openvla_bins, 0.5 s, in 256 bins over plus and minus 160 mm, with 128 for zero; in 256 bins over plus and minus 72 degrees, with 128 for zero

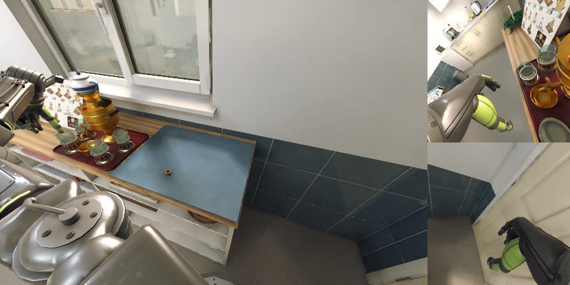R 545 253 88, 0 77 64, 91 -26 31, 38, tips 15 10 124, 15 84 125, 6 43 74, -10 40 66, -22 39 60. L -655 -51 579, 1 77 64, 100 5 -8, 82, tips 15 1 125, 23 -96 126, 6 -96 125, -10 -41 66, -21 -39 59. Base. Head 37 40. Camera 553, 0 -77 -64

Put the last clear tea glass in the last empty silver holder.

128 128 128 128 128 128 101 128 128 128 128 128 128 128 128 128 128 128 128 128 128 128 127 127 127 128 128 128 218 128 128 128 128 128 128 128 128 128 128 128 128 128 128 128 128 128 128 128 128
